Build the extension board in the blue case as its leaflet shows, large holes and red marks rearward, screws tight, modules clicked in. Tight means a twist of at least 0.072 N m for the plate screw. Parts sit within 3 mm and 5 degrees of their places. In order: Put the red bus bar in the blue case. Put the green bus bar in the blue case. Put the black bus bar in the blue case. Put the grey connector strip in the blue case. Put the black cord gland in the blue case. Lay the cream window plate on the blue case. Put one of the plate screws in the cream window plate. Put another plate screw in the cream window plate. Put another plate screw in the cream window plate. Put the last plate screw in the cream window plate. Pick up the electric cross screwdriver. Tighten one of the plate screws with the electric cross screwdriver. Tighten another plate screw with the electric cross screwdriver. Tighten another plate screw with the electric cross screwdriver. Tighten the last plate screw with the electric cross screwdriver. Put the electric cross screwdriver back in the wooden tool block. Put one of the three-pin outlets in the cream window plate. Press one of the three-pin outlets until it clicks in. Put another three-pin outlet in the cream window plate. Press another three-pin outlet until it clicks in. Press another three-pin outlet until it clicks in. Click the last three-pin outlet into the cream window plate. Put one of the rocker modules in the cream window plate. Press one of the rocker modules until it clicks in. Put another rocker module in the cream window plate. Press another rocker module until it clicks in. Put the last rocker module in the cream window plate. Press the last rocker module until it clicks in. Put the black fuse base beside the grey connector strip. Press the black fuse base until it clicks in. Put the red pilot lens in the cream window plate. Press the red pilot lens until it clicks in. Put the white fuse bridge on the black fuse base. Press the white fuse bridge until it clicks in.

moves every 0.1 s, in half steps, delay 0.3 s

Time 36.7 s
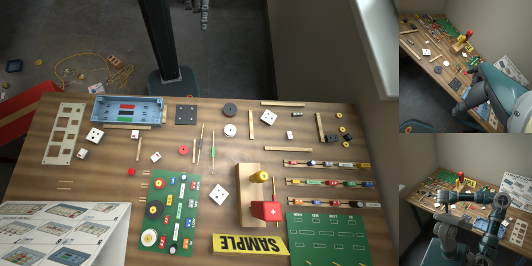C571 R500587368502600504520503402072t515488623i516605624m506544574r490539568l479539560e417545360

R517522534537518476500e482524487
R518520540544522473500e478528484
R520518544552526471500e474532484
R520512548560532469500e469536484
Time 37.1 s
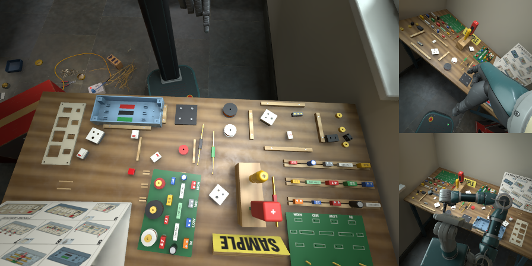C571 R503591373517596523513521403072t515488623i516605624m506544574r490540566l479539560e415548358

R522504552568538470500e469540484
R522494552576542472500e469544484
R523486549584548475500e466546486
R520476544593552479500e462550488
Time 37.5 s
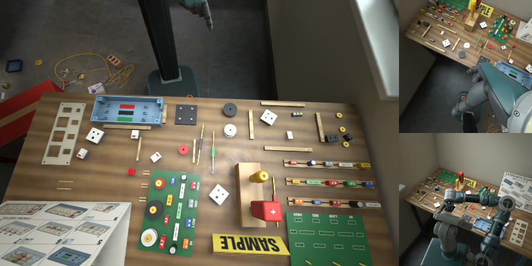C571 R508593384545573552500558418072t515488623i516605624m506544574r490540566l479539560e409555355

R518466536602556484500e461554489
R516458523609558489500e459560490
R513452507616560494500e454558494
R511450490622560500500
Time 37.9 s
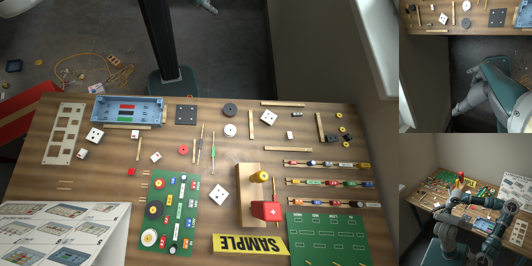C571 R514585394579518559490598483072t515488623i516605624m506544574r490540566l479539560e402564353

R504450473629558506500
R500456457634554508500
R495464442638552510500
R490476429641548513500
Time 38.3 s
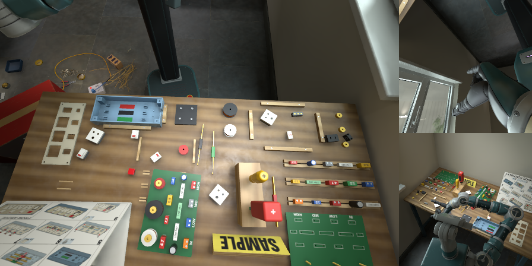C571 R516573388597484517500573568072t515488623i516605624m506544574r490540566l479539560e393575352

R483490419643544512500
R479504412644540509500
R473518408644538505500
R468534406641536504500
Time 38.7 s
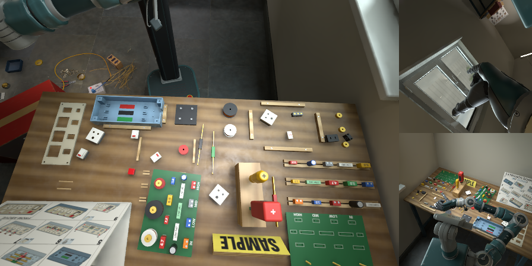C571 R514570373597497475525495597072t515488623i516605624m506544574r490540566l479539560e383585354

R462548409638536501500e459550525
R458558414631536498500e460546527
R454568420626536491500e463538528
R452576428619538491500
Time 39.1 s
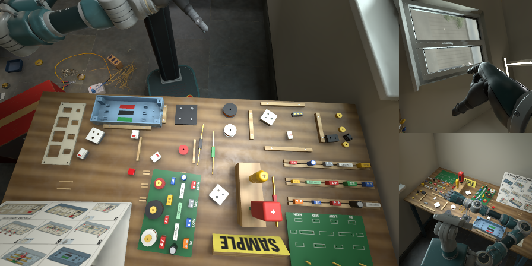C571 R506579351586538467547416526072t515488623i516605624m506544574r490540566l479539560e374596359

R448580439610538491500
R448584450601538491500e467524528
R448584459592538491500e468516525
R449582470583538491500e472512524
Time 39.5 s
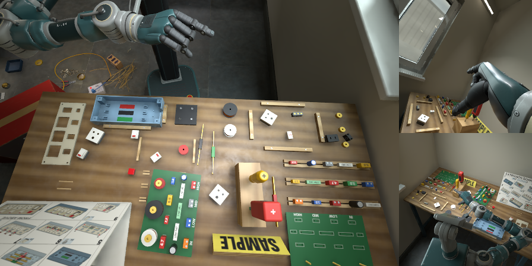C571 R496594338583553483540422451072t515488623i516605624m506544574r490540566l479539560e367603364

R450578476573536494500e473510523
R453570484564534494500e479508520
R457562491555530497500
R462554497546526497500
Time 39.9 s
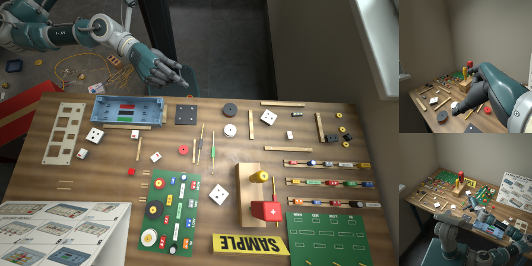C571 R485611332584555494516466407072t515488623i516605624m506544574r490540566l479539560e361607370

R470542499535522498500
R479532502527518500500
R486522503518512500500
R492512502509506500500
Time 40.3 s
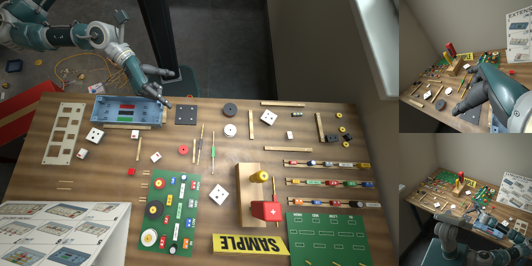C571 R476624330584554496494502400072t515488623i516605624m506544574r490540566l479539560e357609373

R498504501503502501500
R501500502
hold
hold
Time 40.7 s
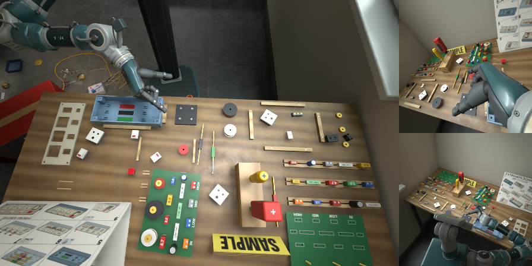C571 R474626330584554496490509401072t515488623i516605624m506544574r490540566l479539560e357609374

hold
hold
R502498504
R503498505
hold
R504498503
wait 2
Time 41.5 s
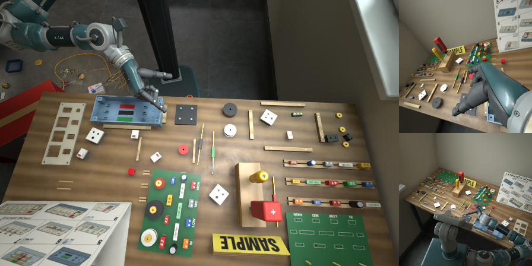C571 R475626330584554496490508401072t515488623i516605624m506544574r490540566l479539560e357609374

hold
R502498504
hold
R501498502
R501498502
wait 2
B501502499
B502508498
B505516496
B507524494
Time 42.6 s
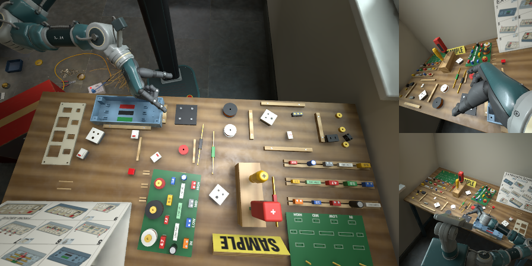C571 R475626330584554496490508401072t515488623i516605624m506544574r490540566l479539560e357609374

B510531491
B512537489
B514543487
B515549486
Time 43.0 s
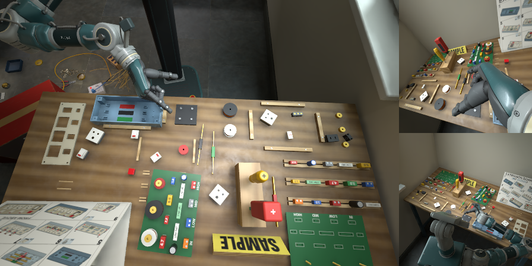C571 R482626329584554494488508401072t515488623i516605624m506544574r490540566l479539560e365609374

B517555485
B519559484
B520563482
B521566481
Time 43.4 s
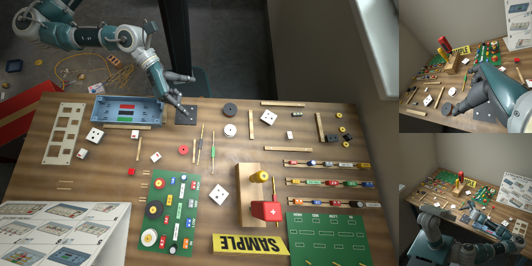C571 R497626326584554491484508402072t515488623i516605624m506544574r490540566l479539560e383609376

B522569480
B523570480
B523571480
B523571480
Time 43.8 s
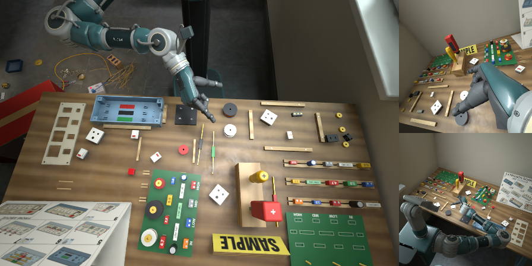C571 R519626321583554486479508403072t515488623i516605624m506544574r490540566l479539560e407609377

B522570480
B522568480
B521566481
B520563482
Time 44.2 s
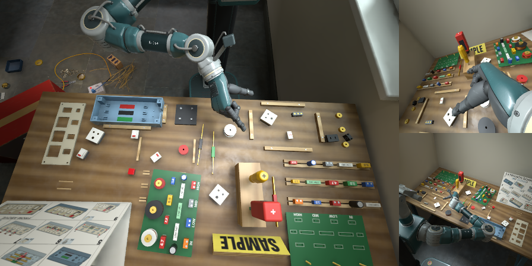C571 R542626313582554482473508404072t515488623i516605624m506544574r490540566l479539560e433609376

B519559484
B517554485
B516548486
B514543488
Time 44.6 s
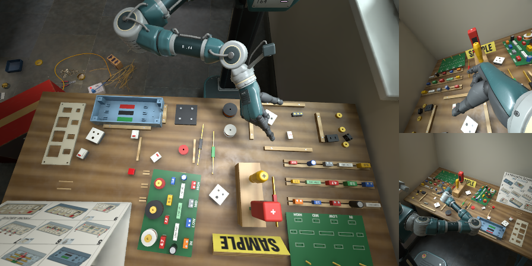C571 R562626306581554477468508406072t515488623i516605624m506544574r490540566l479539560e457609374

B512537490
B509530491
B507523493
B504515495
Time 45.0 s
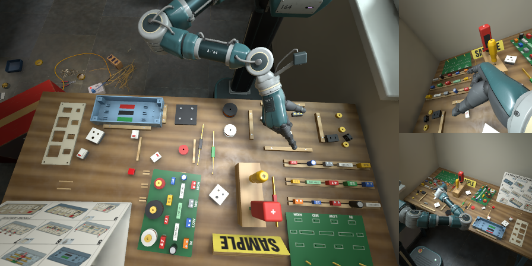C571 R576626300580554474465508407072t515488623i516605624m506544574r490540566l479539560e473609372

B502508498
hold
hold
hold
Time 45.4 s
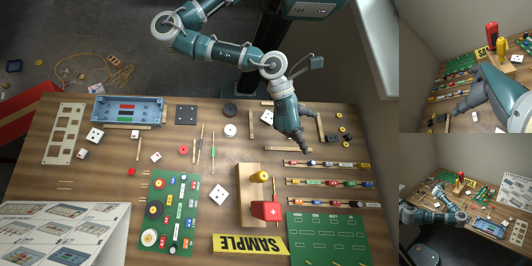C571 R581626298580554473463508407072t515488623i516605624m506544574r490540566l479539560e479609372

hold
R506500499
R514498488506504504500t500506501i500495501
R525498474513510507500t500511501i500489501
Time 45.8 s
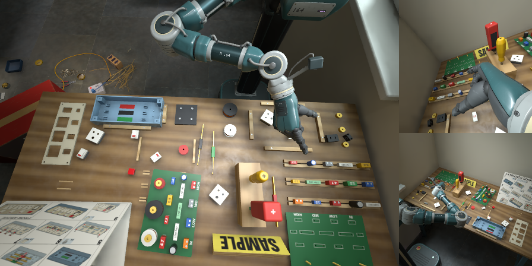C571 R581626298580554473463508407072t515488623i516605624m506544574r490540566l479539560e479609371

R537496458517514511500t500511501i500489501
R543498449521518514500t500513500i500487500
R541498445523522515500t500513500i500487500
R536502443524526517500t500513500i500487500
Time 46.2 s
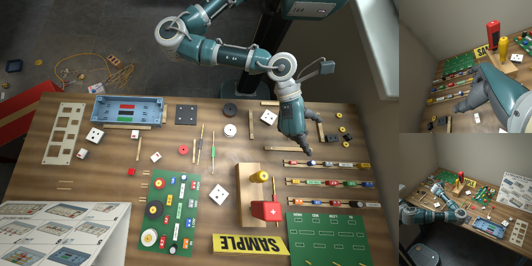C571 R586626291575561473456514411055t515499624i516594625m506544574r490540566l479539560e486609362

R527504443525530519500t500514500i500487500e582468428
R519506445526532520500t500512500i500488500
R509506448524532521500t500510500i500488500
R500512453523534519500t500508500i500490500
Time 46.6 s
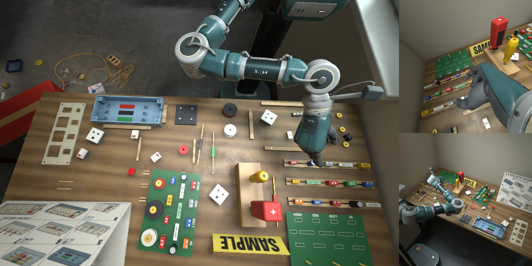C571 R591627280563573472440522423034t515513624i516580625m506544574r490540566l479539560e503605345

R493514456521536519500t500509500i499496500
R487516457519536519500t500503500i499496500
R482520460517538520500t500503500
R476524463515538520500t500502499i500496499
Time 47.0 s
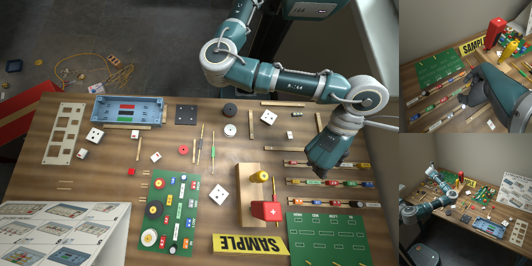C571 R590630269545585473421524444016t515524624i516567625m506544574r490540566l479539560e519599336

R468532469511536521500t501510497i502489497m500500498r500500498l500500498
R461538473510534520500t500501500i500498500m501500500r500499500l501500500e550492488
R456540480506532517500t500506499i501495499m500500499r500500499l500500499
R452538486505528513500t500509498i501492498m500500497r500500497l501500498
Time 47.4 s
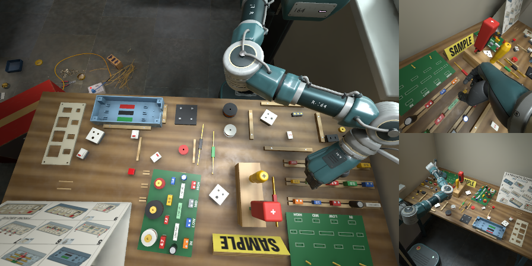C571 R583636260522594473405515473006t516531623i516560624m506544573r490540565l478539559e532597332

R453542492504524512500t499498501i499504501m500500501r500500501l500500501
R452542493502522513500m500500502
R453544495501520511500m500500502r500500502l500500502
R458542497501520511500t500496501m500500501
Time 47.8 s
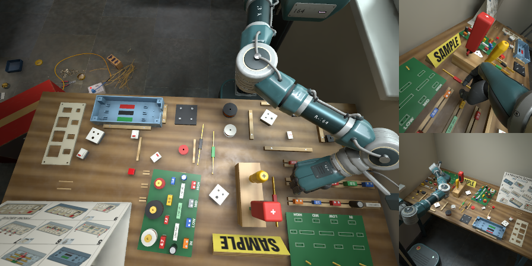C571 R574644257510596474401508491000t516537622i517556623m506543571r490540564l479539558e537598331

R470540499499514507500
R487538500500508504500
R495524503
hold
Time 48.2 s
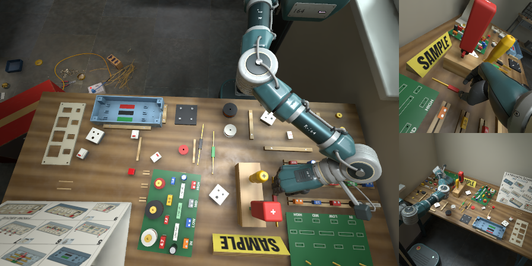C571 R565653256500597474400501504011t515529625i515565625m507544574r490540566l479539560e539602331

hold
hold
R503500501
hold
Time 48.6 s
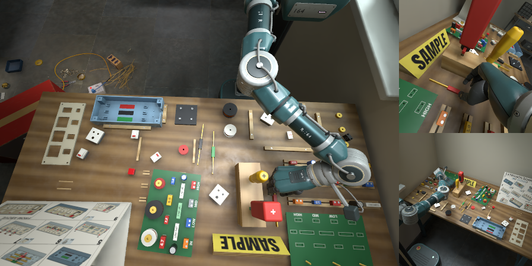C571 R564656256498597474400500506011t515528625i515565625m507543574r490540566l479539560e539604332

hold
hold
R505498488
R510502475
R512512476
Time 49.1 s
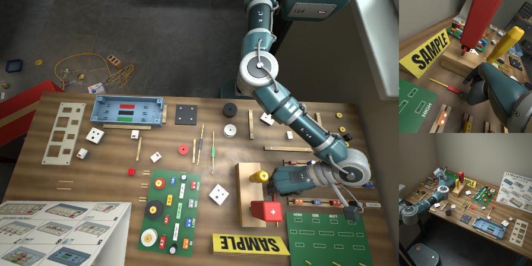C571 R564656255499597474400500505011t515528625i515565625m507543574r490540566l479539560e539604332

R508524485
R502534495
R501536502
R502524504
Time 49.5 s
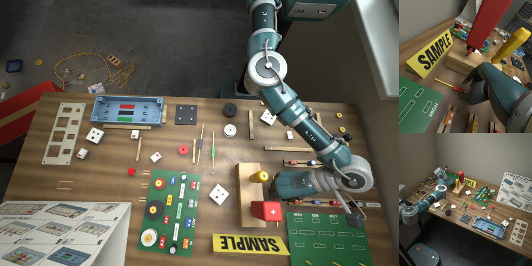C571 R565658251499597474400500506011t515528625i515565625m507543574r490540566l479539560e547604331

hold
Rt500504500i500497500
Rt500506500i500495500
Rt500507500
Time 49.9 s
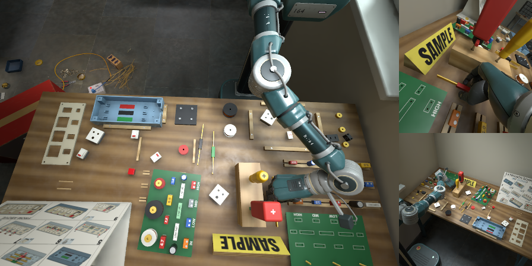C571 R565664250499597474400500505011t515528625i515565625m507543574r490540566l479539560e549607332

Rt500507500i501495500
Rt500506500i501494500
Rt500507499
Rt500505498i500496499
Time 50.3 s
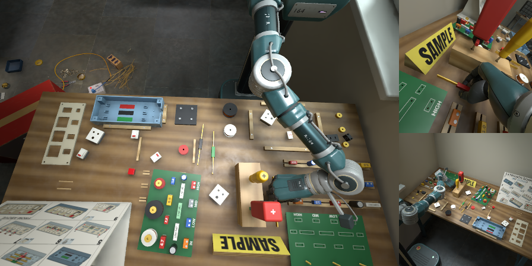C571 R566664250499597474400500505004t515533625i515560626m507543574r490540566l479539560e549607332

Rt501512496i502490496m500500498r500501498l500500498
Rt502518493i503484493m500500497r500500497l501500497
Rt502519493i503483493m500500497
Rt501519493m500500497r500500497l501501497
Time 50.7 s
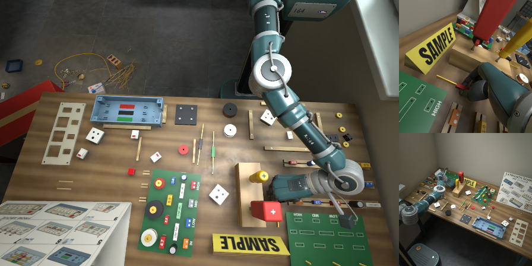C571 R566664250499597474400500505001t515535625i516558626m507543574r490540566l479539560e549607332

Rm500500497r500500497
Rm500500497l500500498
Rm500500497r500500497l500500498
hold
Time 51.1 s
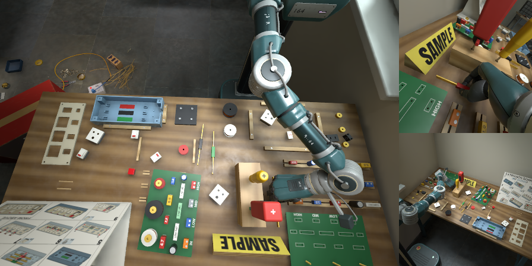C571 R565664250499597474400500505000t516536625i516557625m507544571r490540562l479540556e549607332

R499496503500498500500m500500497r500501497l500501498
R500480504
R501462506498496501500t502516495i503485495m500500497r500501498l500501498e482476496
R506448520496484502500t502510497i502491497m500500497r500501498e448476500
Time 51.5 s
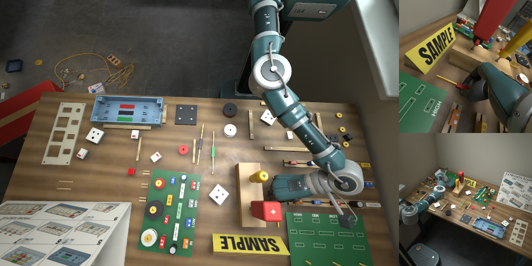C571 R565664250499597474400500505000t515536624i516557625m507544566r490541558l479540553e548607332

R508444534494468501500t501508497i501492497m500501498l500501499e417484504
R509446552490456503500t501509497i500490496r499502499e398486512
R510444560486448503500t502511497i501489496
R511442566486444503500t502513496i502487496
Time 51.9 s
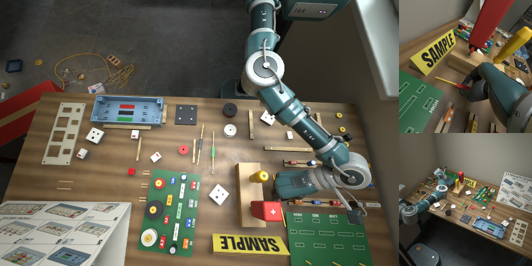C571 R566655254501596472400500493000t515536625i517558626m507544564r490541556l478541551e537603332

R505438576485436506500t502515495i502486495m500500499
R497432587482428509500t502517494i503483494
R469440592488428511500t502518494i503482493e369464574
R438454590498434510500e365462596
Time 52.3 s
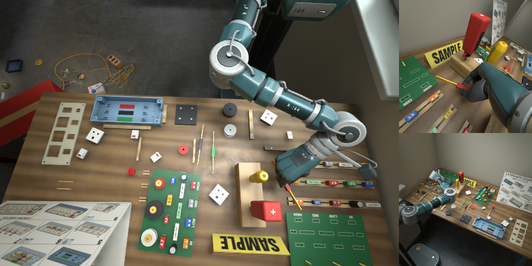C571 R568643267512593465411494455000t515536624i516558626m507545563r490543556l478542551e514599338

R410474575511448508500t503518494e371468611
R394492561519462506500e392472614
R388502549524470503500e411478615
R385502548526474502500
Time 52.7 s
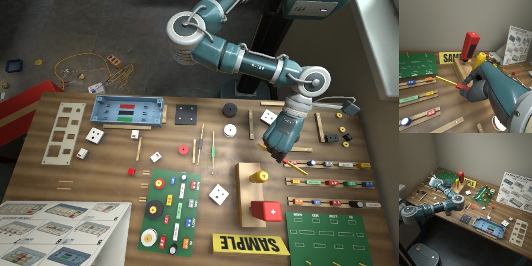C571 R556634286521593471441488420000t515536625i516558626m507545562r490543556l478542551e487592356

R384504546526474502500
R382508547528474501500t502514495i502487495l500500499
R382508547527476500500i502486495
R384508546526476498500t502516495i503484494
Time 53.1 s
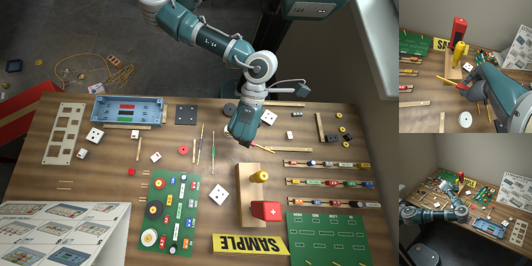C571 R530636298523597495460505408000t515536625i516558626m507545562r490543556l478542551e471588380

R385510548525476496500t502518494i503482493
R384510546523476497500
R383512549521478496500
R383514549518482495500
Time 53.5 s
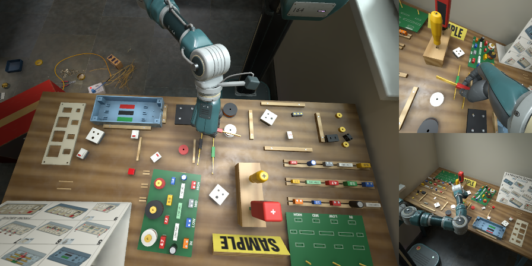C571 R508637307525596515475521406000t515536625i516558626m507545562r490543556l478542550e466587398

R384514550513486495500
R386516550510488497500
R386518550504490500500
R386520550502492499500
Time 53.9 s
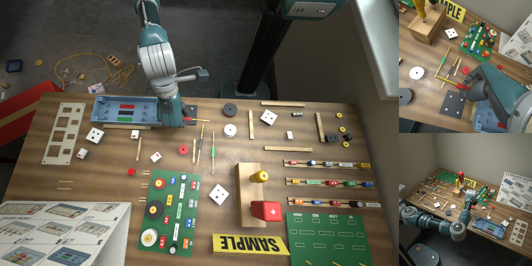C571 R480640319526591531489535407000t515536625i516558626m507545562r490543556l478542550e464587408

R387522551497496499500
R387522551494498501500
R387522551491500500500
R389522550491502500500
